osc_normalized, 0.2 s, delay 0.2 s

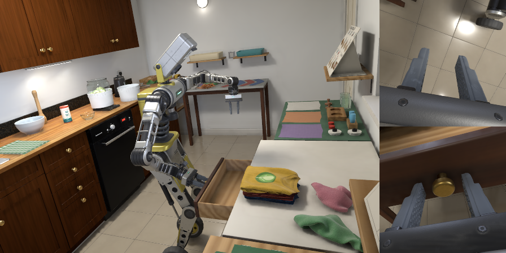R 268 -253 731, 94 -13 -31, -13 -99 0, 50. L 381 303 950, -1 -21 -98, -100 0 1, 36. Base. Camera 634 -1562 1501, -28 91 -31, 96 25 -14

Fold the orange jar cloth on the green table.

[-0.013, 0.006, 0.000, 0.001, 0.012, 0.013, 0.10, 0.000, 0.000, 0.000, 0.000, 0.000, 0.000, 0.34, 0.000, 0.000, 0.000]
